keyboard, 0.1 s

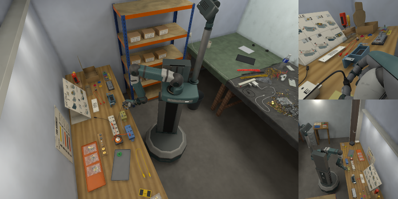R -263 1229 982, -64 61 -46, -59 -2 81, 2, tips 18 34 106, 19 57 107, 6 44 67. Base. Camera 1311, 0 75 67, 100 0 0

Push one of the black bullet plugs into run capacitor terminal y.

> f2 x2
